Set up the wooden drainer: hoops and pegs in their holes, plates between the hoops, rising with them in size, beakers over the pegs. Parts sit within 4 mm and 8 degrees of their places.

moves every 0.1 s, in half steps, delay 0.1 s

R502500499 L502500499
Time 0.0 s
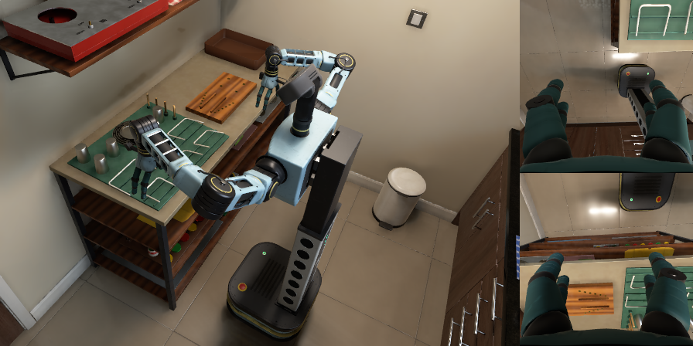C546 R533760623500600500452500412112t519434631i519566631m481566631r481434631e609712624 L433741467500600500548500588112t519566631i519434631m481434631r481566631e488695414

B500500503
B501500510
B502499519
R502498499 B503499529
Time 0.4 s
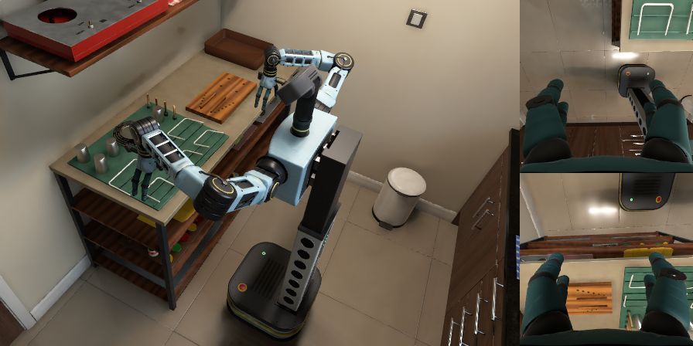C546 R529760622500600500455500411112t519434631i519566631m481566631r481434631e605712626 L434741464500600500545500589112t519566631i519434631m481434631r481566631e490695412

B504498539
B505498547
B506498555
B506498562
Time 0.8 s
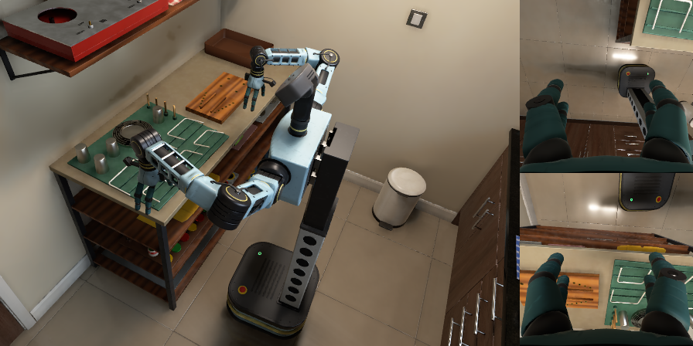C546 R509760616500600500470500405112t519434631i519566631m481566631r481434631e586712632 L441741445500600500530500595112t519566631i519434631m481434631r481566631e503695405

B507498568
B508498572
B508498576
B508497578
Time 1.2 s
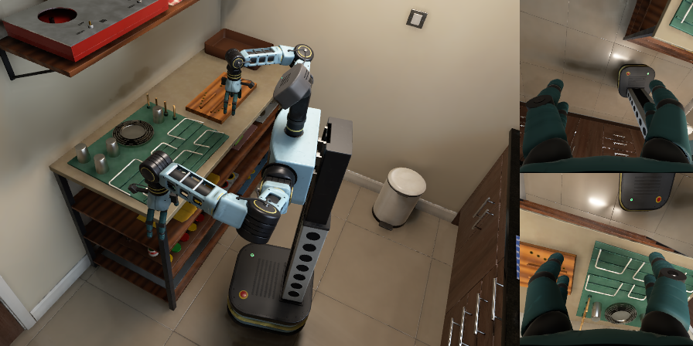C546 R486760605500600500489500401112t519434631i519566631m481566631r481434631e556712635 L453741424500600500511500599112t519566631i519434631m481434631r481566631e524695395

L504498499 B508497579
B508497580
B508498579
B508498576
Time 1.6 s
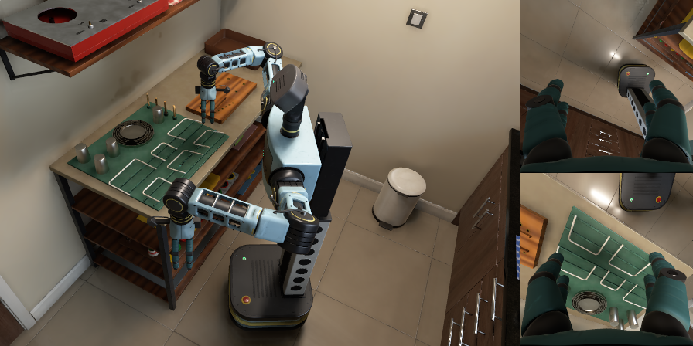C546 R462760586500600500513500401112t519434631i519566631m481566631r481434631e522712632 L473741402500600500487500599112t519566631i519434631m481434631r481566631e549695391

B507498572
B507497567
B506497561
B506498555
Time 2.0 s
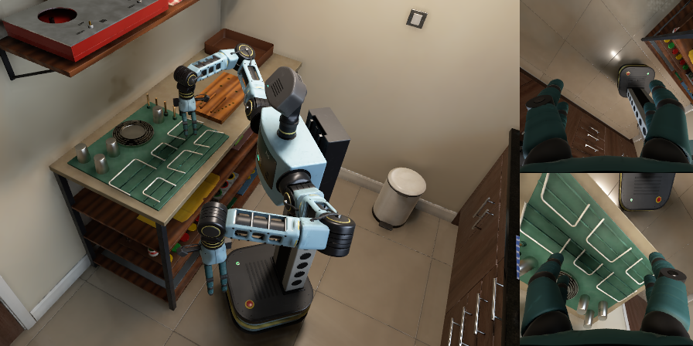C546 R445760564500600500533500406112t519434631i519566631m481566631r481434631e495712622 L494741387500600500467500594112t519566631i519434631m481434631r481566631e570695392

B505499547
B504499538
B503499529
B502499520
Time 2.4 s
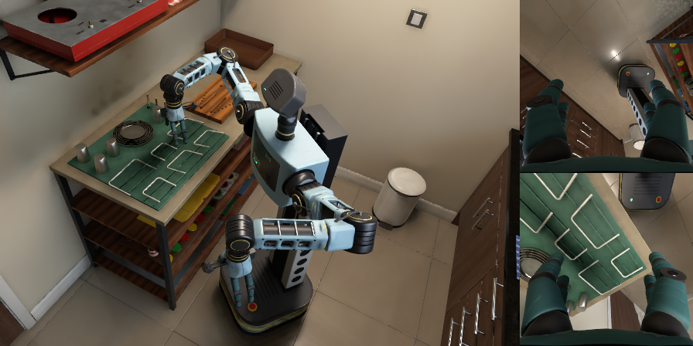C546 R437760550500600500545500411112t519434631i519566631m481566631r481434631e480712614 L508741380500600500455500589112t519566631i519434631m481434631r481566631e583695395

B501499510
hold
hold
hold
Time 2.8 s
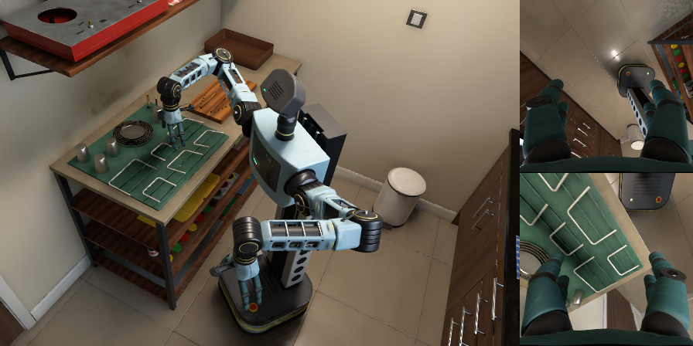C546 R436760549500600500546500411112t519434631i519566631m481566631r481434631e477712613 L510741380500600500454500589112t519566631i519434631m481434631r481566631e585695396

hold
R482518525498488499500t500507500i500493500m500493500r500507500 L515524507507500494500
R463538549497478497500t500512500i500488500m500488500r500512500 L528550517516500490500
R445556574494466495500t500511500i500489500m500489500r500511500 L541572525523500484500
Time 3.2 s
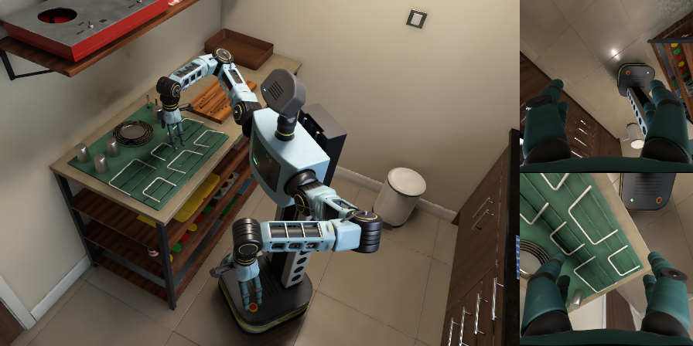C546 R433764553502600499553498415098t519443631i519557632m481557632r481443632e478713614 L513746381504600505454497589112t519566631i519434631m481434631r481566631e585696395

R434568589494460493500t500511499i500489499m500489499r500511499 L547584532529498480500
R427572599494456495500t500511500i500489500m500489500r500511500 L557594539536496479500
R424576600494454495500t500511500i500489500m500489500r500511500 L564600544540494479500
R424576602494452495500t500512500i500488500m500488500r500512500 L569602551542494480500
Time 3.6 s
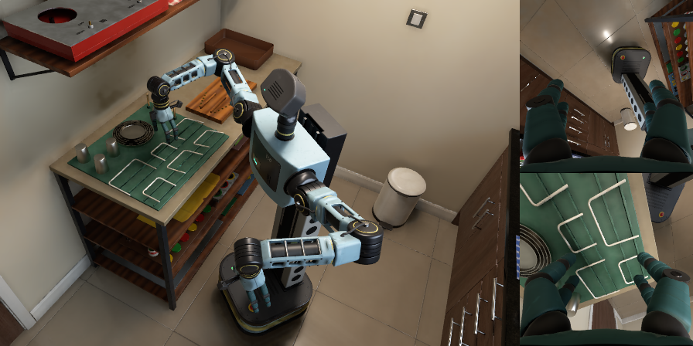C546 R421775568507600495572491431072t519457631i519545631m481545631r481455631e480714615 L522761388515596525450485586112t519566631i519434631m481434631r481566631e588706391

R424576600494452495500t500512500i500489500m500489500r500511500 L571602556542492480500e527552493
R429578595495456496500t500512500i500489500m500489500r500511500 L569598562542490480500e523524502
R435580585495460496500t500512500i500488500m500488500r500512500 L570594564541486481500
R455582561499472497500t500512500i500488500m500488500r500512500 L568592568543482482500
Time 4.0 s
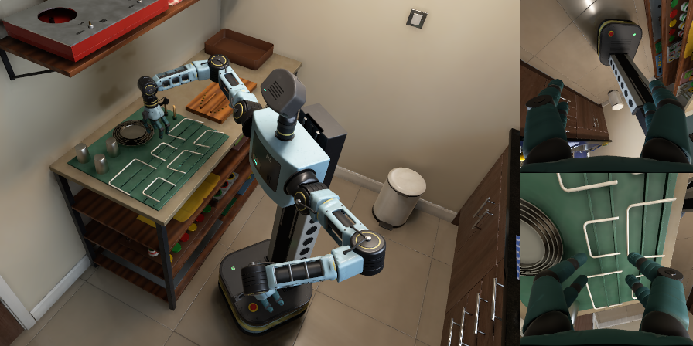C546 R410786582512599493585486449047t519470631i519533631m481533631r481467631e475724614 L532776397522586545444473579112t519566631i519434631m481434631r481566631e592712391

R475580537500484500500t500512500i500488500m500488500r500512500 L569592571541480483500
R493570516t500511500i500487500m500487500r500513500 L568596572540478483500
R499554506t500506500i500489500m500489500r500511500 L568598572536476483500
R502532501t500504500i500494500m500494500r500506500 L566600573532474482500
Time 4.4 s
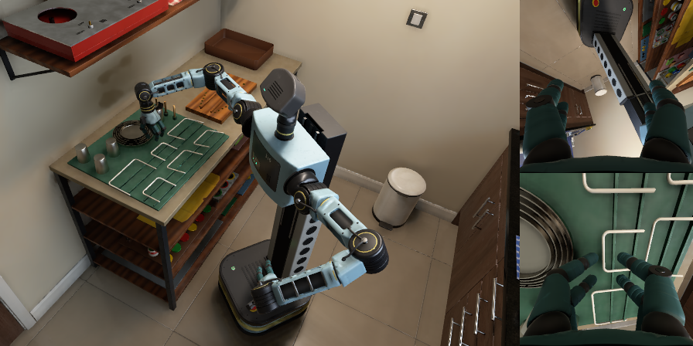C546 R407799587513599493588486455019t519484631i519519632m481519632r481481632e472731613 L543791409523571567432463563112t519566631i519434631m481434631r481566631e593713391

R502516501t500503499i500496499m500496499r500504499 L562602572528474482500
Rt500501500 L559608568522476481500
Ri500498500m500498500r500502500 L559612564513478482500
R502498501500500500500i500499500m500499500r500501500 L558616557506480481500
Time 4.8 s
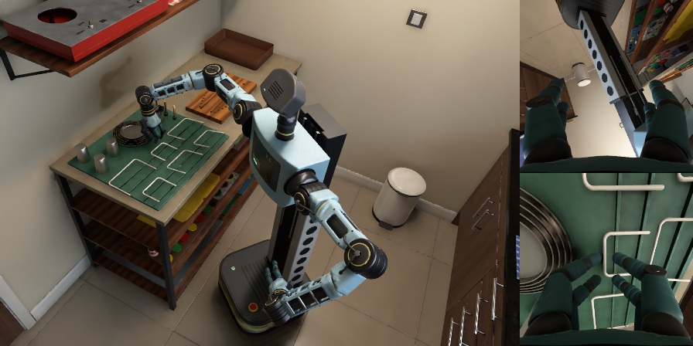C546 R407801587512599494588486455014t519485631i519515631m481515631r481485631e472731613 L553809420520557579420463547112t519566631i519434631m481434631r481566631e592721389

L556618551500482480500
L555620544496486480500
L554624540490490482500
L552626535485492484500
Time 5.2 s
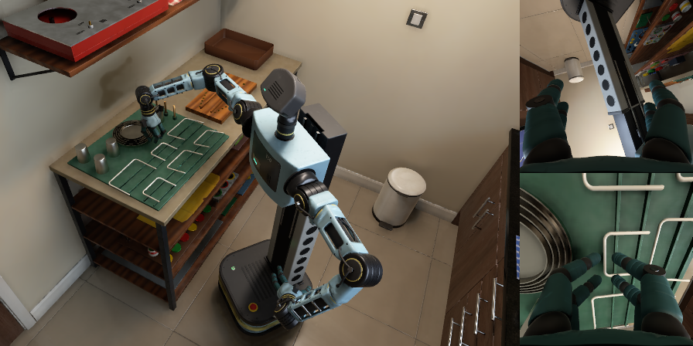C546 R407801587512599494588486455014t519485631i519515631m481515631r481485631e472731613 L563832429519556581412474539112t519566631i519434631m481434631r481566631e592734388

L550626531481494485500
L548628526475496487500
L547628521473498488500
L545630518472498489500
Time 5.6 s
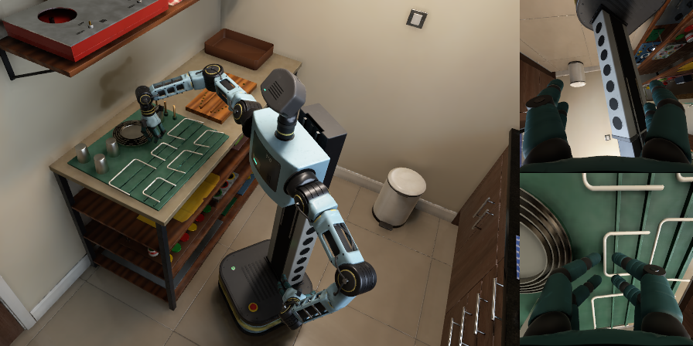C546 R407801587512599494588486455014t519485631i519515631m481515631r481485631e472731613 L570851433522563575409484539112t519566631i519434631m481434631r481566631e593748391

L542632514469498490500
L541632512466500493500
L540632509465500495500
L540632509462500496500
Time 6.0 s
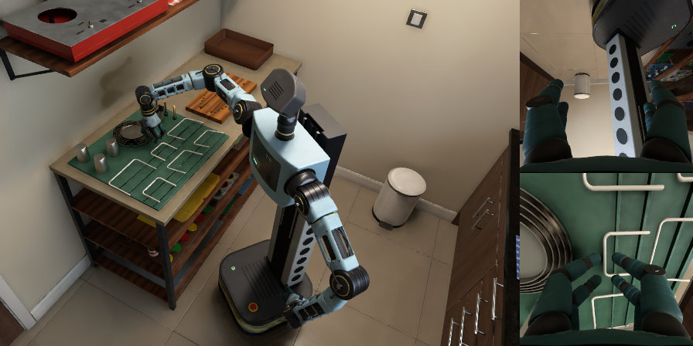C546 R407801587512599494588486455014t519485631i519515631m481515631r481485631e472731613 L577873434524573564408496540112t519566631i519434631m481434631r481566631e593762396

L540632509460498497500
L543630511459496499500
L547628512456496500500
L557624519456494500500
